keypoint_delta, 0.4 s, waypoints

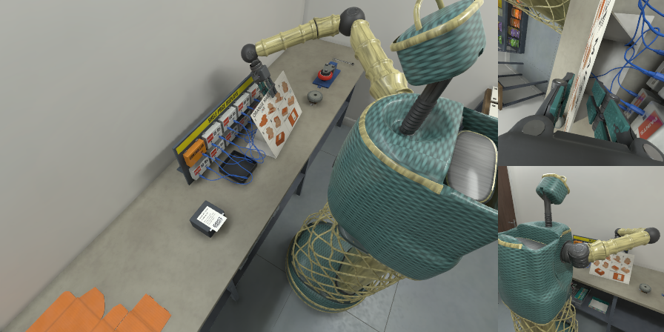R 80 863 1122, 45 86 -23, -77 50 40, 34. Base. Camera 1912, -3 81 59, 100 4 0

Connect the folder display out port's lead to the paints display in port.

R494486502496502501504498499 B500500500
